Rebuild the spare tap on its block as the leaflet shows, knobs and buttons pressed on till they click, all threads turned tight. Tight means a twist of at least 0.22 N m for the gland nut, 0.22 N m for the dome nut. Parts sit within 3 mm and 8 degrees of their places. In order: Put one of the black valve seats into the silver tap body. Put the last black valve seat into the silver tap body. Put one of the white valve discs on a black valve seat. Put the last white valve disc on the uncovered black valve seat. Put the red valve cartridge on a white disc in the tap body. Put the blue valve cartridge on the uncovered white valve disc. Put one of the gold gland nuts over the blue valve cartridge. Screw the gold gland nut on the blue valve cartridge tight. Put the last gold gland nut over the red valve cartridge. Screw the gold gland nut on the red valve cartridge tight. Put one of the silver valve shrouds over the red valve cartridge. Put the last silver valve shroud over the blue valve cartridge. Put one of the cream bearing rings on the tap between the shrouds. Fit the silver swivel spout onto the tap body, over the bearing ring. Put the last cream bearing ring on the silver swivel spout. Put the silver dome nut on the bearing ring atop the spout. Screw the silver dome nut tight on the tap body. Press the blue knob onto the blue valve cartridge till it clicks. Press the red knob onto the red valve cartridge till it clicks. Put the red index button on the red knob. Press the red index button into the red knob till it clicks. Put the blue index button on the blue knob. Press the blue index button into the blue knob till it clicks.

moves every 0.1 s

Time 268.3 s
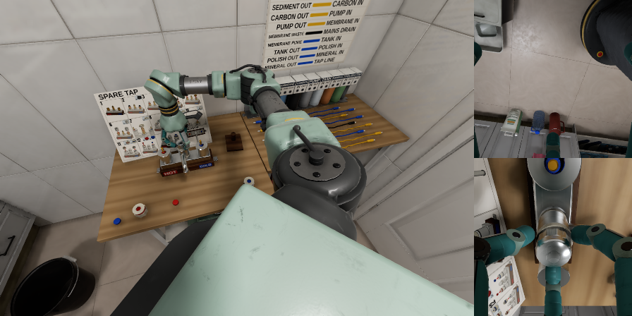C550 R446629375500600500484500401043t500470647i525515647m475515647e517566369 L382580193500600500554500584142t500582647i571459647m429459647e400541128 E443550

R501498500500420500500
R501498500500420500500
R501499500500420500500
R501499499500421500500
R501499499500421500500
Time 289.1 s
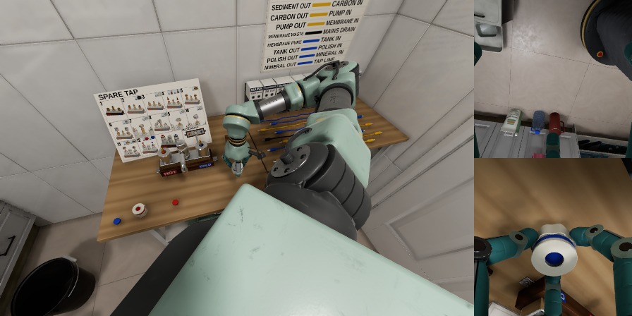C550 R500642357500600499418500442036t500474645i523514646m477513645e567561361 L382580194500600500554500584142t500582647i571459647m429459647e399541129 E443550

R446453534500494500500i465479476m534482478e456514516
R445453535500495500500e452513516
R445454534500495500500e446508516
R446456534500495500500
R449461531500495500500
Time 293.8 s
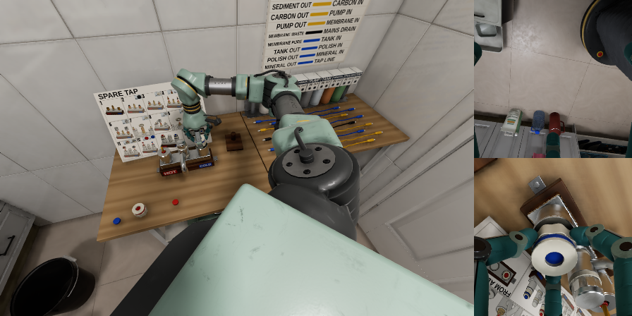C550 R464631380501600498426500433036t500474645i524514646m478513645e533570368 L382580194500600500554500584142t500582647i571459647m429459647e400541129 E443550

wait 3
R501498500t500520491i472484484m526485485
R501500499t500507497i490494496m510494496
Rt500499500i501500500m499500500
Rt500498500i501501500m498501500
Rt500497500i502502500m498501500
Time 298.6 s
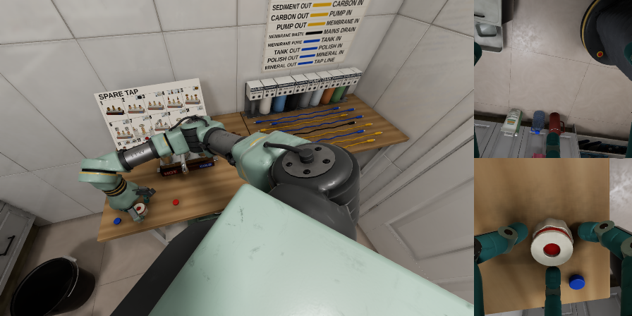C550 R412658318500600500453500412058t500463646i532518647m468519647e477590345 L382580194500600500554500584142t500582647i571459647m429459647e400541129 E443550

R502511501
hold
hold
Rt500504500i496498500m504498500
R501499500t500505500m504497500
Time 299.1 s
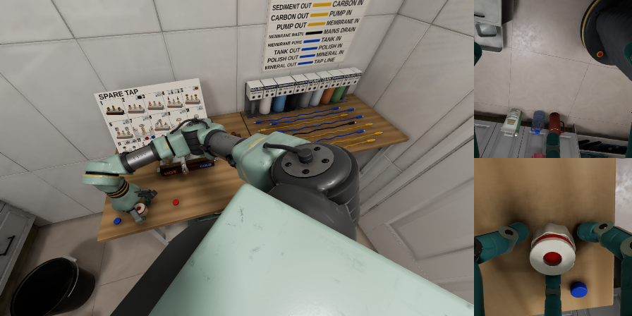C550 R412660318500600500453500412054t500465646i531518647m469518647e477591345 L382580194500600500554500584142t500582647i571459647m429459647e400541129 E443550

Ri496498500m504497500
Rt500505500i496498500m504497500
Rt500505500i496498500m504498500
Ri496498500m505498500
Rt500505500i496498500m505498500
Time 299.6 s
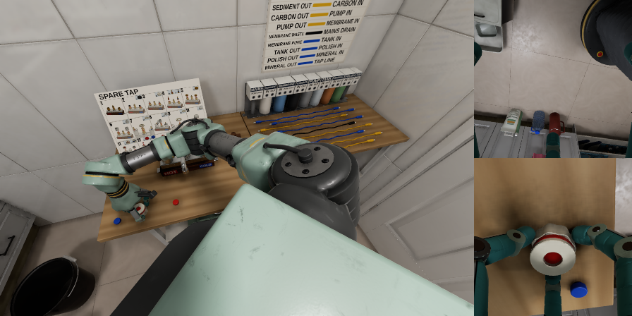C550 R412660318500600500453500412042t500471647i526515647m475514647e477592345 L382580194500600500554500584142t500582647i571459647m429459647e400541129 E443550

Rt500499500i500499500m505497500
Rt500510496i487492494m513492494
Rt500521490i473484485m526485485
Rt500531484i464480476m534480476
Ri466481478
Rt500529485m532480478
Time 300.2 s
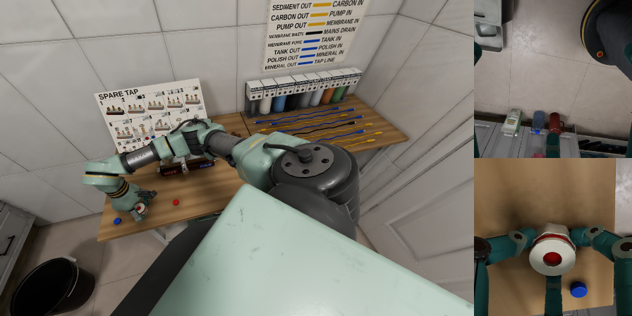C550 R412660318500600500453500412036t500473646i523514645m479513646e477592345 L382580194500600500554500584142t500582647i571459647m429459647e400541129 E443550

Ri467480478
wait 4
R501498501
hold
Ri468479478m531479477
hold
hold
R502490502
R503480504
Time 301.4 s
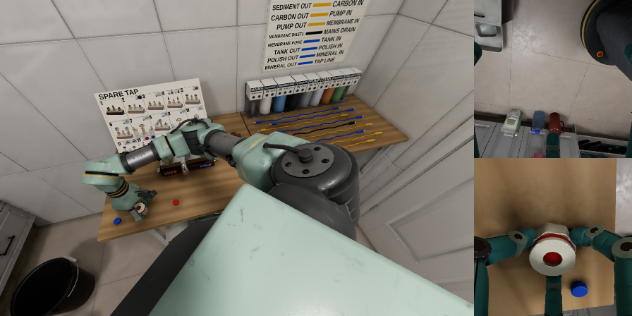C550 R412659318500600500453500412036t500473646i523514645m479513646e477591345 L382580194500600500554500584142t500582647i571459647m429459647e400541129 E443550

R506468514
R510460526
R513455539m530478478
R516452548
R518451554
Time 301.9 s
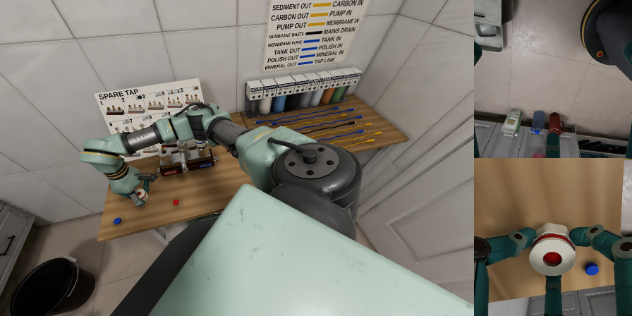C550 R415646328500600500453500412036t500473646i523514645m479513646e481582352 L382580194500600500554500584142t500582647i571459647m429459647e400541129 E443550

R519451556
R519452557
R519453558
R519454559
R519456558
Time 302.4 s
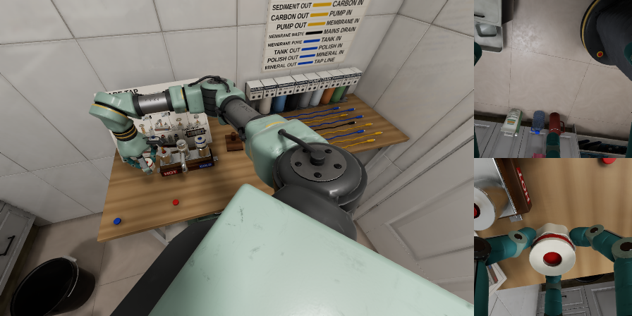C550 R421628350500600500453500412036t500473646i523514645m479513646e491569361 L382580193500600500554500584142t500582647i571459647m429459647e400541128 E443550

R518462553
R517468547
R514479538
R511488530
R507495519i468478478m530478478
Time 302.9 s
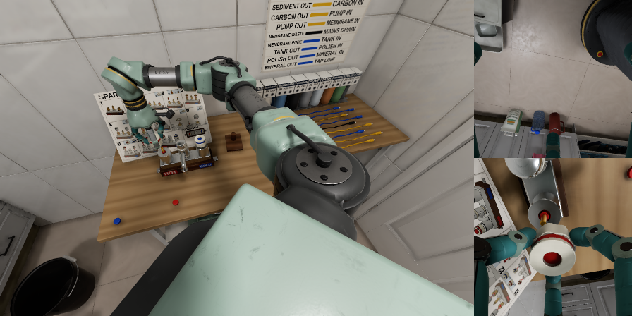C550 R427617367500600500453500412036t500473646i523514645m479513646e498560365 L382580193500600500554500584142t500582647i571459647m429459647e400541128 E443550

hold
hold
hold
hold
R501501499
R501505499501500499500
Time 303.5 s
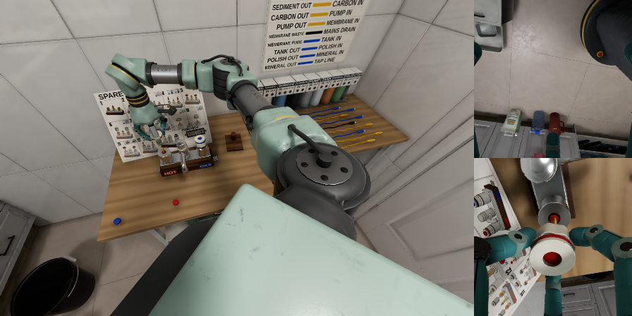C550 R428617370500600500453500412036t500473646i523513645m478513646e499560365 L382580193500600500554500584142t500582647i571459647m429459647e400541128 E443550

R501511499
R501516499
R501519499
R501520499
R501516500
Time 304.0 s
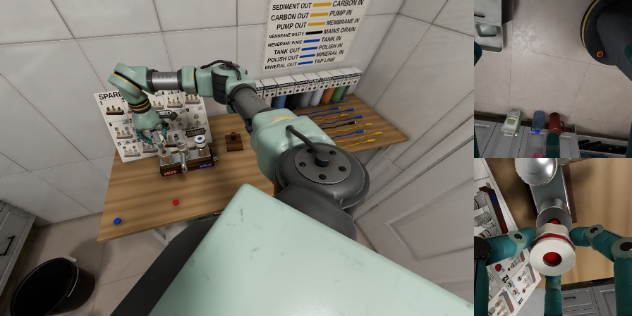C550 R428623370501600501453501412036t500473646i523513645m478513646e498563365 L382580193500600500554500584142t500582647i571459647m429459647e400541128 E443550

R502512500i469478478m529477478
R502507500
R502506499
R502505499
hold
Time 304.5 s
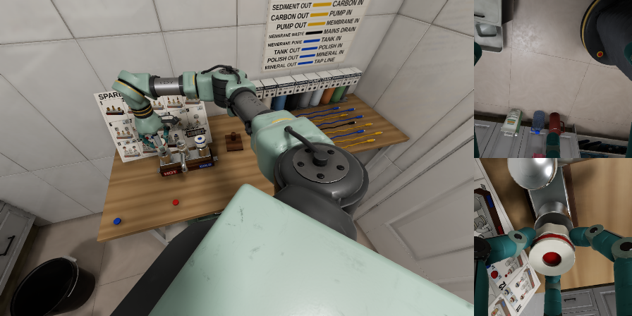C550 R428627370501600501453501412036t500473646i523513645m478512646e498565365 L382580193500600500554500584142t500582647i571459647m429459647e400541128 E443550

R501502500
hold
hold
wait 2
R501502500
R501506500
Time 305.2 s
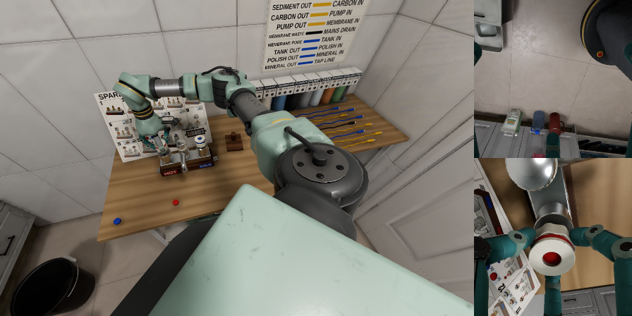C550 R428628370501600501453501412036t500473646i523513645m478512646e498566364 L382580193500600500554500584142t500582647i571459647m429459647e400541128 E443550

R501510500
R501512500
R502512500
R502512500
R502511500i470478479m528478479
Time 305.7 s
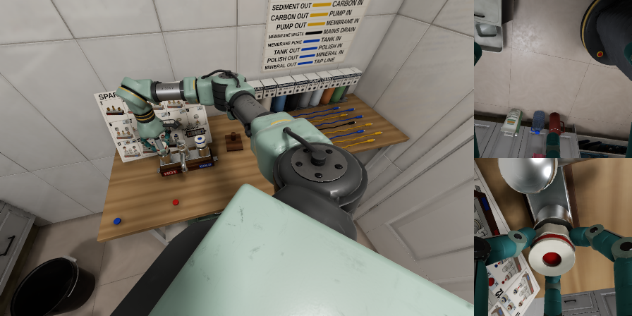C550 R427631370501600501453501412036t500473646i523513645m478512645e498568364 L382580194500600500554500584142t500582647i571459647m429459647e400541129 E443550

R502513500
R502513500
R502512501i467481479m532482478
R502507501
R502502501
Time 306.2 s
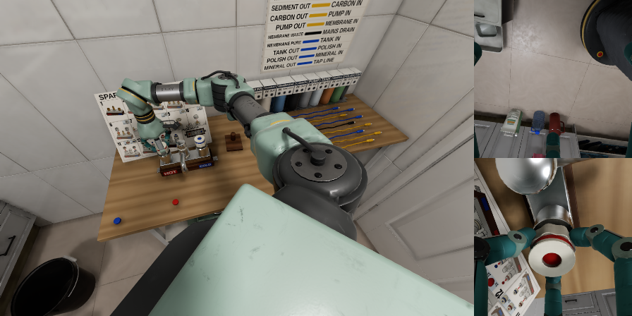C550 R427632370501600501453502412036t500473645i523513645m479513645e497569365 L382580194500600500554500584142t500582647i571459647m429459647e399541130 E443550

R502498501
R502495501
R502495500
R502495500
hold
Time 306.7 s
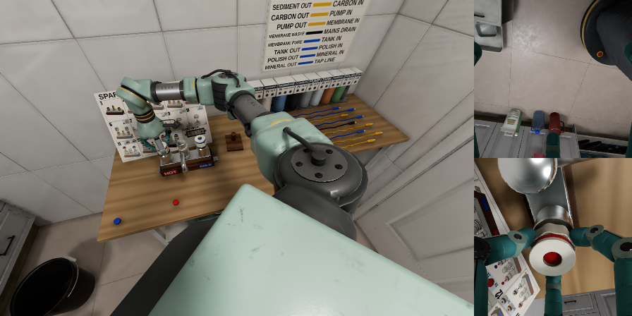C551 R428631369501600501453501412036t500473645i523514645m479513645e498568364 L382580193500600500554500584142t500582647i571459647m429459647e400541128 E443550

hold
R501497500t500515494i482489491m518489491
R501499500t500499500i500499500m501500500
Rt500498500i501500500m499500500
R501500500t500497500i502501500m498501500
Rt500497500i502501500m498501500
Rt500495500i504502500m494503500
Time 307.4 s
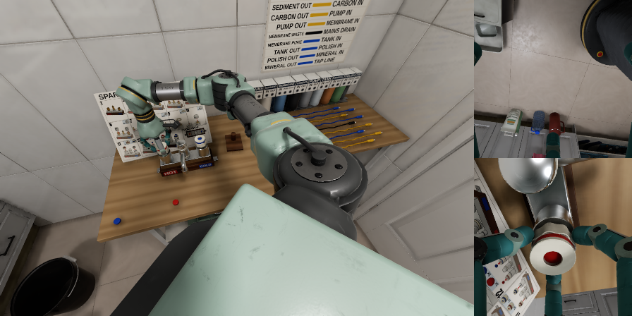C550 R428631370501600501453501412043t500469646i526516646m476515646e498568364 L382580193500600500554500584142t500582647i571459647m429459647e400541128 E443550

Ri505502500m494503500
Rm495502500
Rt500499501
Rt500499501m498500501
hold
hold
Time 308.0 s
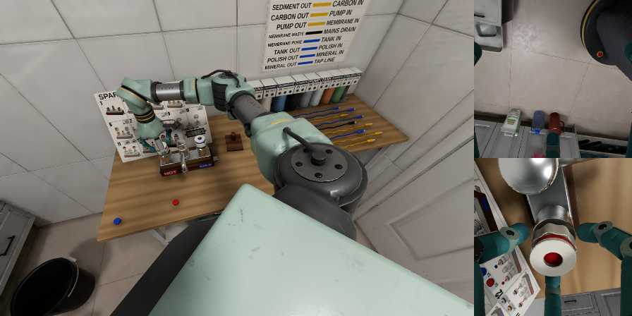C550 R428631370501600501453501412055t500465647i531518646m469517647e498568364 L382580193500600500554500584142t500582647i571459647m429459647e400541128 E443550

R501489500
R502479499
R504467493500498500500
R507464483500497500500t500504500i497498501m505498500
R512477468500495500500t500511500i490495501m510495500
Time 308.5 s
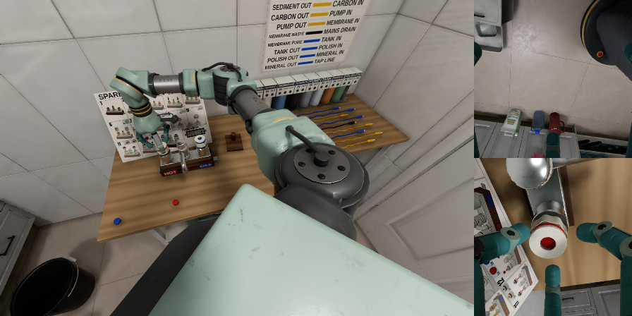C550 R429623367501600501455501411051t500467647i530517647m471517647e499564365 L382580193500600500554500584142t500582647i571459647m429459647e400541128 E443550

R517495454500495500500t500507498i491495498m510495497
R521514445499495500500t500502500i498499500m503498500
R522525442499495500500t500502500i497498499m503498499
R522532442499494501500t500513496i485491494m515491494
R521536442499494501500t500502500i498499500m501499500
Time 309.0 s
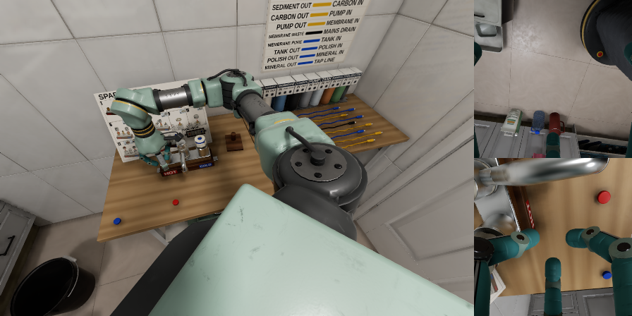C550 R435629347500600501461501408022t500479644i516509644m485509644e503568366 L382580193500600500554500584142t500582647i571459647m429459647e400541128 E443550

R520538445499494501500t500505499i493496498m507496498
R519539449499495500500t500495502i506504503m493504503
R516538457499495500500m495503502
R513537466499496500500
R509532477t500499501
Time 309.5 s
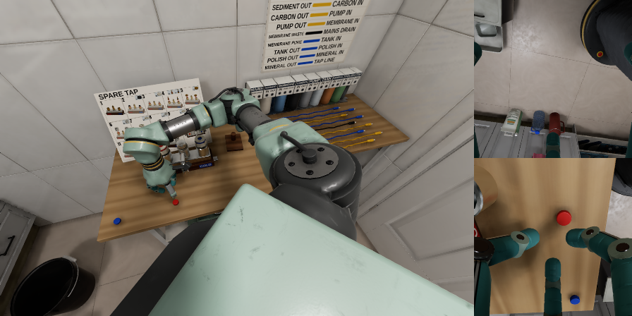C550 R441644330500600500467500405032t500475646i520512646m479512646e503579363 L382580193500600500554500584142t500582647i571459647m429459647e400541129 E443550

R507527486499498500500
R504518492
hold
hold
hold
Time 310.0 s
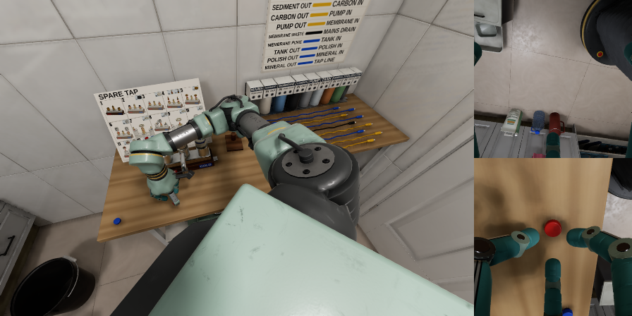C550 R442650327500600500469500405033t500475647i521512646m479512646e503584362 L382580193500600500554500584142t500582647i571459647m429459647e400541129 E443550

hold
R501506500
R502514500
R502521500
R502523501
R501521501
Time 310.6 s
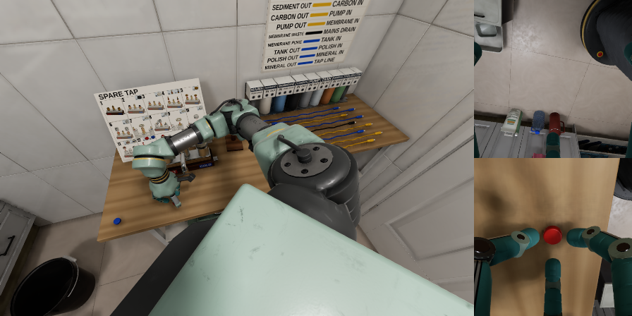C550 R442655327500600500469500405033t500475647i521512646m479512646e504587361 L382580193500600500554500584142t500582647i571459647m429459647e400541129 E443550

R502517500
R501511500
R501505500501499501500
hold
Rt500504500i498498500m503498500
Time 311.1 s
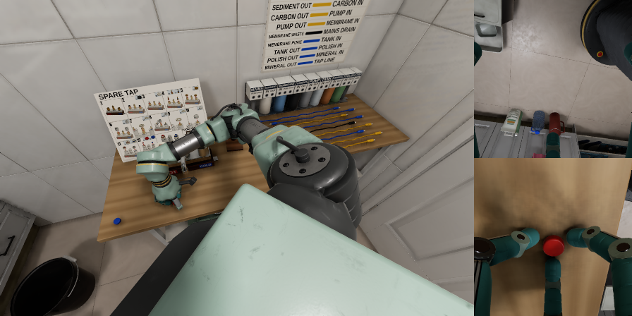C550 R442660327500600500469500405033t500475647i521512646m479512646e504589360 L382580193500600500554500584142t500582647i571459647m429459647e400541129 E443550

R501499500500500500500t500505500i497498500m504498500
Rt500505500
Rt500505500i497498500m504498500
Rt500505500i497498500m504498500
Rt500505500i497498500m504498500
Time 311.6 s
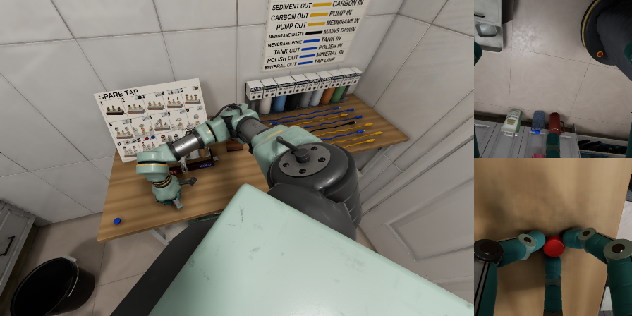C550 R442660327500600500469500405021t500483647i517510646m484509646e504589359 L382580193500600500554500584142t500582647i571459647m429459647e400541129 E443550

Rt500505500i496498500m504498500
Rt500502499i498499499m502499499
Rt500504497i495497497m506496497
hold
Rt500504498
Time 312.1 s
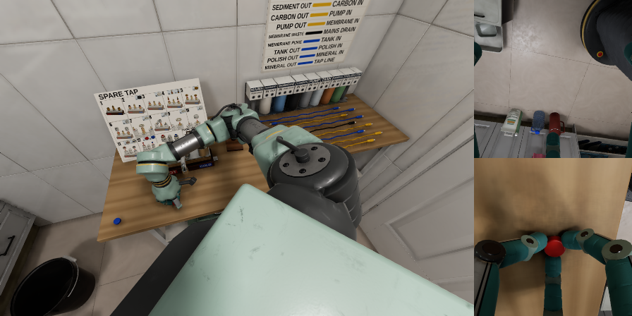C550 R442660327500600500469500405018t500485646i516509646m485509647e504589359 L382580193500600500554500584142t500582647i571459647m429459647e400541129 E443550

Rm505497497
hold
hold
R501490500
R501480501
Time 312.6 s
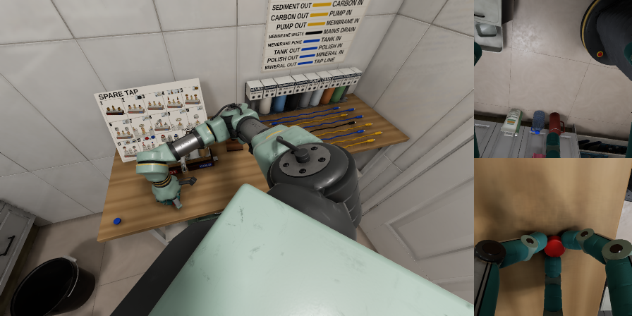C550 R442659327500600500469500405018t500485646i516509646m485509646e504589360 L382580193500600500554500584142t500582647i571459647m429459647e400541129 E443550

R500466505
R498455510
R494447521
R491444530
R487445540
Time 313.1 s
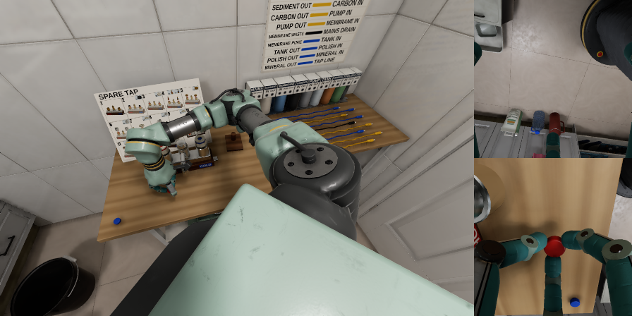C550 R440642333500600500469500405018t500485646i516509646m485509646e504580363 L382580194500600500554500584142t500582647i571459647m429459647e400541129 E443550

R485447547
R484451552
R483455555
R483459556
R482462555
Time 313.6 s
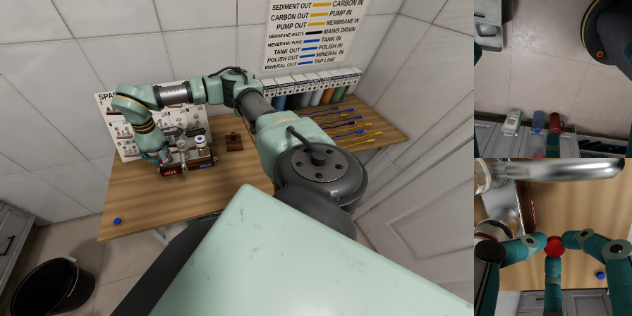C550 R434625353500600500469500405018t500485646i516509646m485509646e504567366 L382580193500600500554500584142t500582647i571459647m429459647e400541128 E443550

R484467551
R485473546
R489483537
R491492528
R496498517
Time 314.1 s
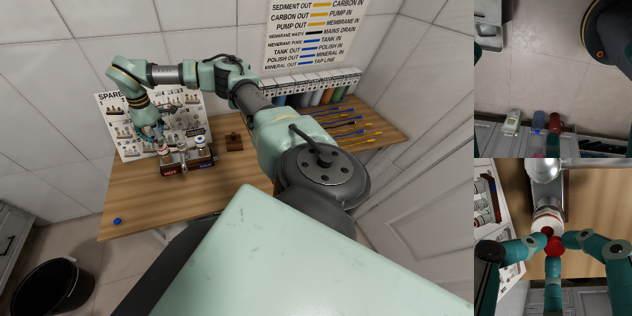C550 R428617369500600500469500405018t500485646i516509646m485508646e500559366 L382580193500600500554500584142t500582647i571459647m429459647e400541128 E443550

hold
hold
hold
hold
R501502500
R500506500
